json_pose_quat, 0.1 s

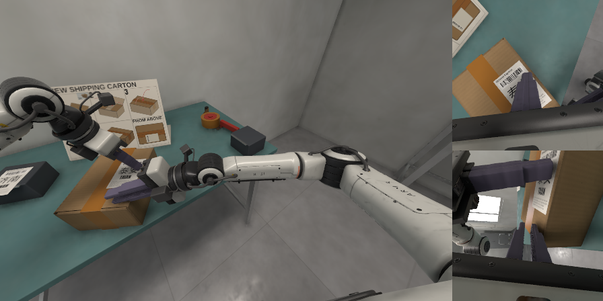R 424 208 945, 12 95 -28, -3 -28 -96, 13. L 532 182 941, 26 -22 -94, -63 -78 1, 0. Base. Camera 151 -19 1284, 74 -17 -65, -22 -97 0
{"right": {"position": [0.424, 0.208, 0.945], "rotation": [0.597, -0.800, 0.047, -0.041], "gripper": 0.013}, "left": {"position": [0.532, 0.182, 0.941], "rotation": [0.063, 0.928, -0.329, 0.165], "gripper": 0.000}, "base": [0.000, 0.000, 0.000]}

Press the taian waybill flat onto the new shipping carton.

{"right": {"position": [0.423, 0.208, 0.940], "rotation": [0.593, -0.803, 0.048, -0.038], "gripper": 0.014}, "left": {"position": [0.556, 0.180, 0.939], "rotation": [0.062, 0.928, -0.328, 0.169]}}
